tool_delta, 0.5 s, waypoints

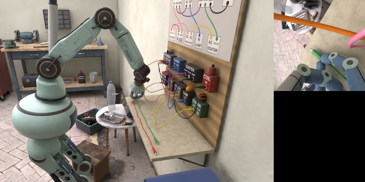R -6 521 1208, -15 83 54, 21 56 -80, 17, tips 0 28 102, 9 7 145, -7 7 144. Base. Camera 547, 0 37 93, 100 -1 0

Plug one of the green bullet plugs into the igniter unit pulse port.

R497475445497519530484t500500499i488498495m512497494 B500500500
